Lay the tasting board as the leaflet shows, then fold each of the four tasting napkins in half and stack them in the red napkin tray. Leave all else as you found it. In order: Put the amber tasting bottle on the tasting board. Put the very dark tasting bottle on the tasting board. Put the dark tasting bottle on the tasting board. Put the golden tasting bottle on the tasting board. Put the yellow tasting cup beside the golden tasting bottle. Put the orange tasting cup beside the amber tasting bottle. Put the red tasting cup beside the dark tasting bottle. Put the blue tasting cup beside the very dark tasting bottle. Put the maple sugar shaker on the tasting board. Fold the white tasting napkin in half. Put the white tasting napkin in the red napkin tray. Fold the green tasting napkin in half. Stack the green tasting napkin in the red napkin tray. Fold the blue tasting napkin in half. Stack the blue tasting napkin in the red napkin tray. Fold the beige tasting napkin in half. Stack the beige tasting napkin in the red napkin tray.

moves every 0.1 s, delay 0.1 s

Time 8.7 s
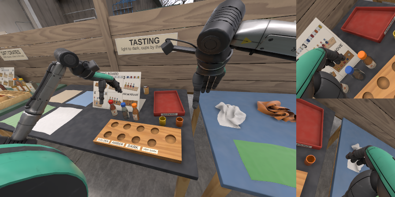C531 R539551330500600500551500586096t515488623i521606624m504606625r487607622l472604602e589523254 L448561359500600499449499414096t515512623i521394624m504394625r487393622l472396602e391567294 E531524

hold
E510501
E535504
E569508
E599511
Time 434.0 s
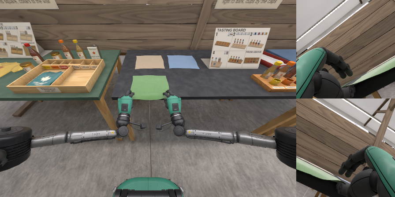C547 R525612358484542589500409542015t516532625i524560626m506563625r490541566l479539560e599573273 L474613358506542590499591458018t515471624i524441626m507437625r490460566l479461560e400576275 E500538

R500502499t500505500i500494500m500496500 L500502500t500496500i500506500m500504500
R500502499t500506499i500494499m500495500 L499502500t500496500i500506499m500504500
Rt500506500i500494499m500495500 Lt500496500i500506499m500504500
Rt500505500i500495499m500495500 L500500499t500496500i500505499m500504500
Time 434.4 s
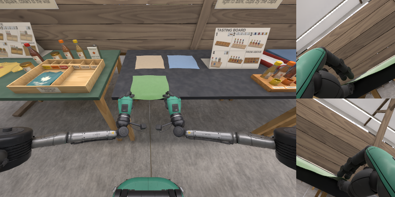C547 R525613358484542589500409542002t515538625i524552626m506558625r490541566l479539560e599573272 L474614358506542590499591458007t515467624i524448626m506442625r490460566l479461560e401576275 E500538

Rt500505500m500495500 Lt500496500i500504499m500505500
Rt500507499m500495500 Lt500495500m500505500
Rm500495500 Lt500494500m500505500
Rt501503499m500494499 Lt500494500m500505500
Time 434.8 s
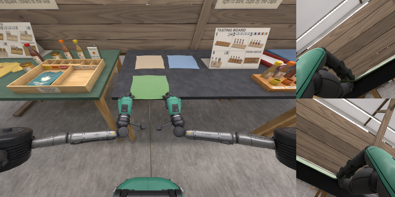C547 R525613358484542589500409542000t514540626i525550626m506553626r490541566l479539560e599573272 L474614357506542590499591458000t515463625i525452625m507447625r490460566l479461560e401576275 E500538

Rt502515495i497492497m499493496r500500499l500501499 Lt500492499m500506499
Rt503527489i495487494m499489493r500500497l500500497 Lt500493499i499500500m500502499
Rt505536483i493483492m498485490 Lt501483494i497506498m499507496r500500498l500500499
Rr500500497l501500497 Lt503472488i495512495m498513492r500500497l500500497
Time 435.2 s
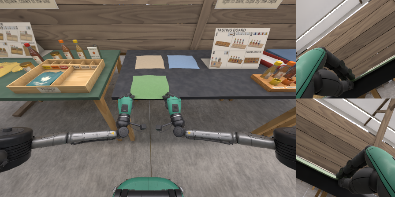C547 R525613358484542589500409542000t514541625i525548625m506552626r490541565l479539559e599573272 L474614357506542590499591458000t515462626i525450625m507449626r490460566l479461560e401576275 E500538

Ri493486493r500500497l501501497 Lt504465482i494516492m497517490r500500497l501500497
Lr500500497
Rr500500497l500500498 Lt505468484i495516493r500500497l501499498
R500498498499500500500l500500498 L500498499i494514494m498513492r500500497l500500498
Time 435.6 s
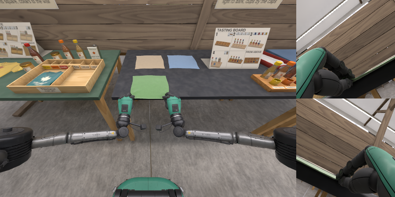C547 R525613358484542589500409542000t515542625i525546624m508552626r490540561l479540555e599573272 L474614357506542590499591458000t514458625i526451625m506452625r490460563l479461557e401576275 E500538

R500495497498500500500r500501497l500500498 L500495497498500500500i494514493r500500497l500500498e497495502
R500491495497500500500r500501497l500501498 L499491495497500500500i496516493r500500497l500500498
R500489494496500500500e507491499 L499489494496500500500l500499498
R500488494495500500500r500501498l500501499e508489499 L500487494495500500500t504467484m498514492r500499498l500499498
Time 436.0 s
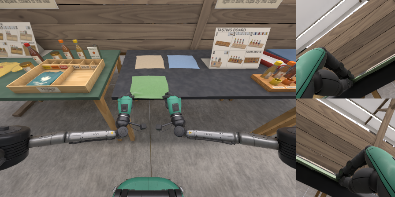C547 R525612356484544588500411545000t515542625i525546624m508552626r490541558l479540553e601572272 L474612356506545589499590455000t515458625i524452625m507452625r490460560l479460554e399574275 E500538

R499487494494500500500l500501499 L501486494494500500500l500499498
R500486494492500500500r500501499 L501486494492500500500r499499498
R500484494492500500500r499501499 L500485494491500500500r499499499l500499499
R500484494491500500500 L500483494491500500500
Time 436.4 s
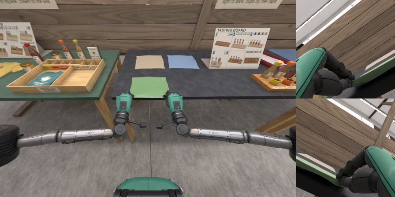C547 R525607354484552584501415553000t515542625i525546624m508552626r490542556l478541551e604568271 L474607353506553585499585447000t514458625i525453625m505452625r490459557l478459552e395571274 E500538

R500484494490500500500 L500483494490500500500r500498499
R500482495489500500500 L500482494490500500500
R500481494489500500500 L500482494489500500500
R500481494490500500500 L500482495489500500500e494484502
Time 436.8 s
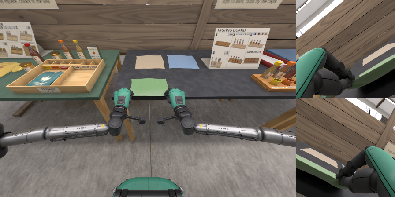C547 R525600351484564575501424565000t515542625i525546624m508552626r489543556l478541551e608563269 L474601351506564576499577436000t514458625i525453625m505452625r490457556l478458551e391566273 E500538

R500481494490500500500 L500481494490500500500
R500480494491500500500 L500480494491500500500
R500480494491499500500e505483501 L500481493491500500500
R500480494491500500500 L500480493491500500500
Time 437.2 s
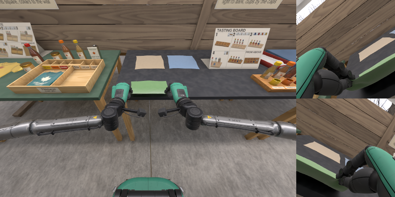C547 R525593348484574565501434575000t515543625i525546624m508552626r489543556l478541551e611557268 L474593348506575566500566425000t514458625i525453625m505452625r490457556l478458551e389560274 E500538

R500479494492500500500 L500479493492500501500m499514491
R500478493492500500500 L500478494492500501500
R500479493492500500500 L500479493492500500500e498484503
R501481494494500500500 L500481494494500500500
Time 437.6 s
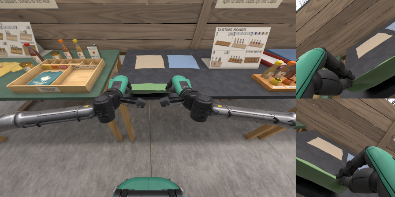C547 R525584345483581556501444583000t515543625i525546624m508552626r489543556l478541551e613550268 L474585345506582556499556417000t514458625i525453625m506452625r490457556l478458551e388555274 E500538

R500485495495500500500 L500485495495500500500
R500492497 L500492497
hold
hold
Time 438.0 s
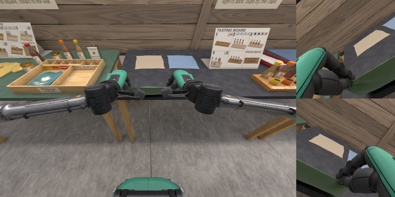C547 R525578343483585550501450587000t515543625i525547625m508552626r489543556l478541551e614547269 L474579343506586550499550414000t514458625i525453625m506452625r490457556l478458551e387551275 E500538

hold
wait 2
R500501505498500500500 L500501505498500500500
R500502511495500500500 L500502511495500500500
R500504517493500500500 L500503516493500500500
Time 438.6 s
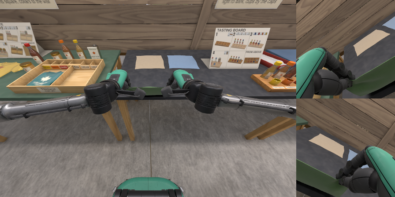C547 R525578343483586549501451587000t515543625i525547625m508552626r489543556l478541551e613547269 L474579343506587549499549413000t514458625i525453625m506452625r490457556l478458551e387551276 E500538

R500505519492500500500 L500505519491500500500
R500506520491500500500 L500507520490500500500
R500507520491500500500e491495512 L500507520491500500500
R500508519491500500500t504532484e491494512 L500508519491500500500
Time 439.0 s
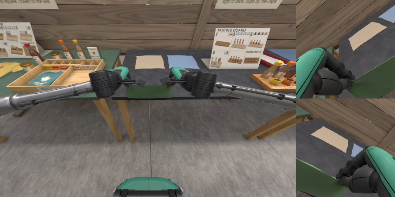C547 R525581351483591538501462592000t515543625i525547625m508552626r489543556l478541551e610546273 L474582350506592538499538407000t514458625i525453625m506452625r490457556l478458551e390550279 E500538

R501509518491500500500 L500509518491500500500
R500511518491500500500 L500511518491500500500
R500513518491500500500 L500512518492500500500
R500513517491500500500 L500513518492500500500e510498509
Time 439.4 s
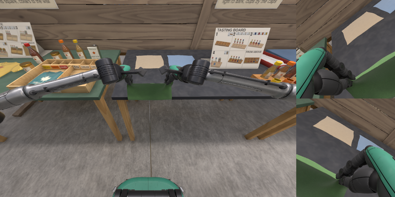C547 R525585358483595525501475597000t515544625i525547625m508553626r489543556l478541551e606544278 L474586358505597525499525403000t514457625i525453625m506452625r490457556l478458551e394550283 E500538

R501514516491500500500 L500514517491500500500
R500514515492500500500 L500514515491500500500
R500514514492500500500 L500514513491500500500
R500514513491500500500 L499514512491500500500
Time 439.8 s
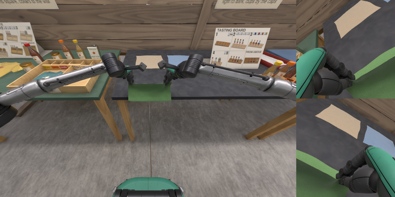C547 R525592365483598512501488599000t515544625i525547625m508553626r489543556l478541551e601545283 L474592365505599512499512401000t514457625i525453625m506452625r490457556l478458551e399550287 E500538

R500515512491500500500 L500514512491500500500
R500515511491500500500 L500515511491500500500
R500515510491500500500 L500515510491500500500
R500512507492501500500 L500513508493500500500
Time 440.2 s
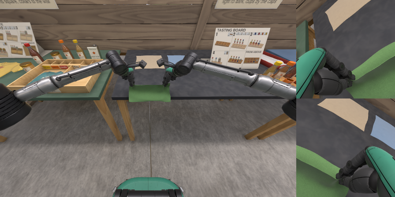C547 R525598370482598499500502600000t515544625i525547625m508553626r489543556l478541551e596546287 L474599369505600498499498400000t514457625i525453625m506452625r490457556l478458551e405551291 E500538

R500509505494501500500 L500509505495500500500
L500504502
hold
R500499499
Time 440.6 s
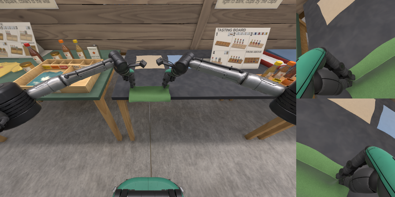C547 R525603372482598490501511599000t515544625i525547625m508553626r489543556l478541551e592547290 L474603372505599490499490401000t514457625i525453625m506452625r490457556l478458551e409552292 E500538

hold
hold
hold
R501501502499500500500 L500501502499500500500
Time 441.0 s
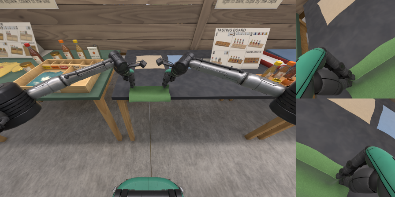C547 R525602372482598490501510599000t515544625i525547625m508553626r489543556l478541551e592547290 L474603372505599490499490400000t514457625i525453625m506452625r490457556l478458551e409552292 E500538

R501503505 L500503504498500500500
R501505507498500500500 L501505506497500500500
R501506509497500500500 L501507508497500500500
R501506509497500500500 L501507508497500500500
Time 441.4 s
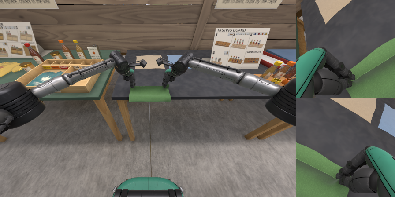C547 R525604374482598488501513599000t515544625i525547625m508553626r489543556l478541551e590548291 L474605374505599487499487401000t514457625i525453625m506452625r490457556l478458551e411553293 E500538

R501506508497500499500e491498505 L501507507498500500500
R500507506 L500507506498499500500
R500507506498500500500 L500508506498499500500
R500508506497500500500 L500508506497500500500
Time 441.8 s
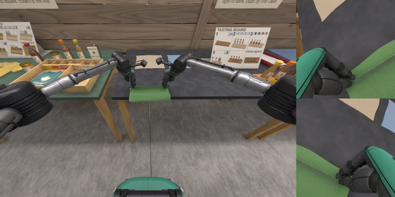C547 R526607377483597484501517599000t515544625i525547625m508553626r489543556l478541551e586548293 L475608376505598483499483401000t514457625i525453625m506452625r490457556l478458551e415553295 E500538

R501508506 L501508505
R500508504498500500500 L500507503498500500500
R500506503 L500506502
hold
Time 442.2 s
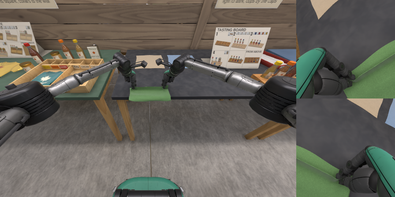C547 R526610379483596480501521598000t515544625i525547625m508553626r489543556l478541551e582549294 L475612378505598479499479402000t514457625i525453625m506452625r490457556l478458551e419554296 E500538

R500500500
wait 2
Rt504531484 Lt505469484i494513493m498514491
Rt502518492i497496498m498493495r500499502l500500501 Lt503482492i497502499m499504496r500501502l500501501
R500499500t501491499i500514502m499513499r501498506l500499503 Lt501508499i501487501m501485500r500501504l501503503
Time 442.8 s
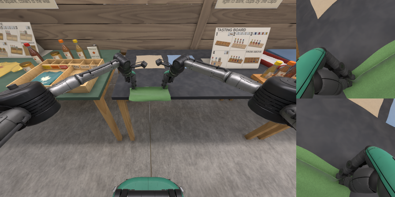C547 R526611379483596480501520598000t515544625i525547625m508553626r489543556l478541551e582550295 L475612378506598479499480402000t514457625i525452625m506451625r490457556l478458551e419554296 E500538

Rt501477500i499528501m499520499l501497506 Lt502522500i500472500m501475501r500503507l501502507
Rt501469500i499526500m499525499l501498507 L500499500t501528501i501474499m500473500r500502507
Ri499515499m499516500r500500502 Lt500524500i499482499m500481499r500501505l500500504
Rt499489500i499509499r500500502l500500502 L500499500t499512500i499493500m499490500l500500502
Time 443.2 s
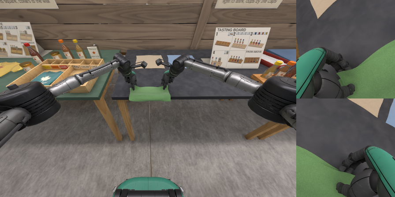C547 R526611379483596480501520598032t516525625i525571626m507572625r490541562l479539557e582550295 L475612378505598479499479402031t516474625i525428626m507429625r490460563l479461557e419555296 E500538

Rl500500501 Lm500498500r500500502
Ri499503500r500500502 Lt500501500
Rm501502500r500500502
Lm500500501
